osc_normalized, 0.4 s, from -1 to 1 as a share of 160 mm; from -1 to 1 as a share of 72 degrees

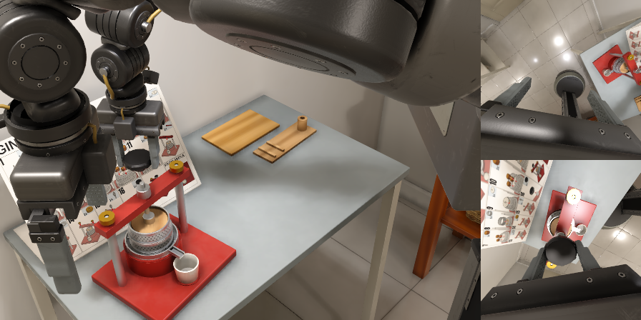R 591 -141 286, 0 0 -100, -99 11 0, 54. L 547 284 518, 0 0 -100, 0 -100 0, 110. Base. Camera 375 672 909, 2 -79 -61, -100 -1 -2

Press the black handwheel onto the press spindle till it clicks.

[0.002, 0.000, -0.066, 0.000, 0.000, 0.000, 0.22, 0.000, 0.000, 0.000, 0.000, 0.000, 0.000, -1.00, 0.000, 0.000, 0.000]
